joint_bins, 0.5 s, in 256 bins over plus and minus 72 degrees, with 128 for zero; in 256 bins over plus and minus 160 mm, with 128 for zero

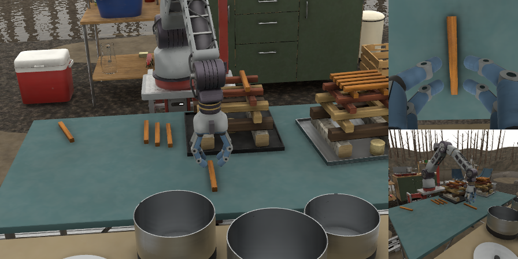R joints -8 44 88 0 48 -82, 922 89 62, 0 0 -100, 0 100 0, 28, tips 18 -22 146, 18 22 146, -18 22 146, -18 -22 146. Torso joints 357. Base. Camera 2272 8 820, -90 2 -44, 5 100 -4

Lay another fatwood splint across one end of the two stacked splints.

128 131 129 128 124 128 57 128 128 128 128 128 128 128 128 128 128 128 128 128 128 128 128
